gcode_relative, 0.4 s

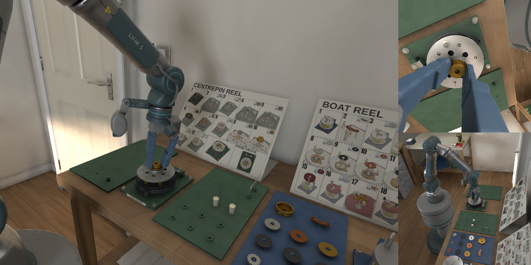R 232 -349 88, 0 14 -99, 5 99 14, 26. Base. Camera -368 -244 431, 86 -35 -37, -35 -93 7

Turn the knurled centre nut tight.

G91 G1 X-0.1 Y0.1 Z0.0 A-0.4 B-0.3 C-2.8 S20.2
